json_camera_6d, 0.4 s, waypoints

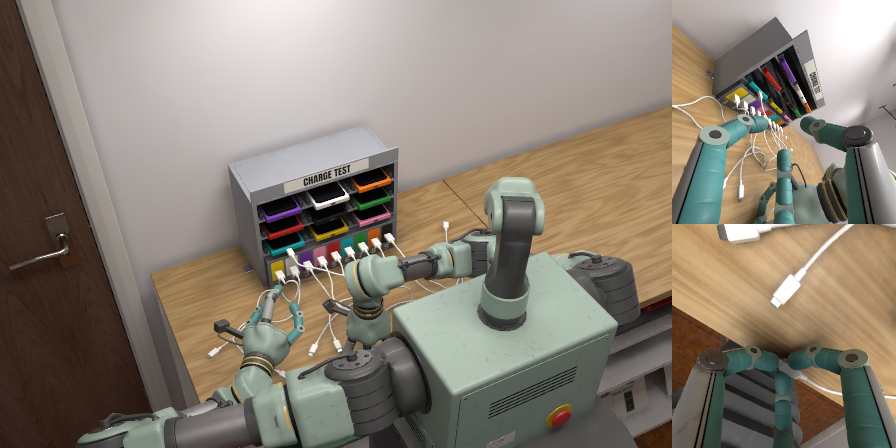R 68 281 1571, 3 75 66, 85 -37 38, 12, tips 0 -15 131, 13 6 132, -11 5 132. L -112 154 1476, 18 -65 74, -4 -76 -65, 44, tips 0 30 146, 26 -15 147, -26 -15 147. Base. Camera 1253, -3 -75 -66
{"right": {"position": [0.068, 0.281, 1.571], "rotation": [-0.525, -0.546, 0.653, 0.850, -0.368, 0.377], "gripper": 0.012, "thumb": [0.000, -0.015, 0.131], "index": [0.013, 0.006, 0.132], "middle": [-0.011, 0.005, 0.132]}, "left": {"position": [-0.112, 0.154, 1.476], "rotation": [-0.983, -0.091, 0.160, -0.036, -0.759, -0.650], "gripper": 0.044, "thumb": [0.000, 0.030, 0.146], "index": [0.026, -0.015, 0.147], "middle": [-0.026, -0.015, 0.147]}, "base": [0.000, 0.000, 0.000]}

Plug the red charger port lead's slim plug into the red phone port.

{"right": {"position": [0.066, 0.229, 1.553], "rotation": [-0.228, -0.635, 0.738, 0.973, -0.176, 0.148], "gripper": 0.000, "thumb": [0.000, -0.012, 0.129], "index": [0.004, 0.004, 0.127], "middle": [-0.003, 0.002, 0.127]}, "left": {"position": [-0.112, 0.154, 1.476], "rotation": [-0.983, -0.091, 0.160, -0.036, -0.759, -0.651], "gripper": 0.044, "thumb": [0.000, 0.030, 0.147], "index": [0.026, -0.015, 0.147], "middle": [-0.026, -0.015, 0.147]}, "base": [0.000, 0.000, 0.000]}
